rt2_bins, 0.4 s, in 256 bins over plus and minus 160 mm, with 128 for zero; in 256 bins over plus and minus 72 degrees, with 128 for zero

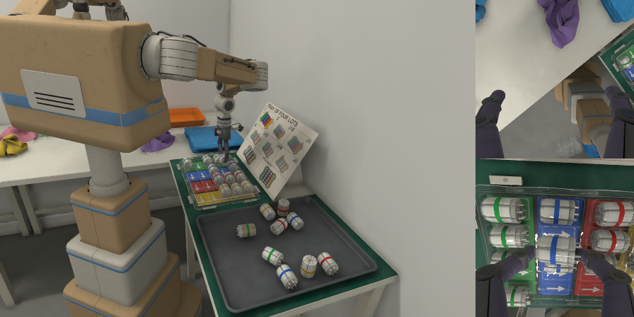R 398 -256 76, 0 0 -100, -77 -63 0, 46, tips 0 -31 146, 0 32 146. L 413 230 373, 0 0 -100, 0 -100 0, 126, tips 0 75 146, 0 -74 147. Base. Camera -632 -662 634, 85 28 -45, 34 -94 5

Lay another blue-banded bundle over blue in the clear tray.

0 128 128 106 128 128 128 192 128 128 128 128 128 128 128 128 128 128 128 128 0 128 128 128 128 128 128 128 128 128
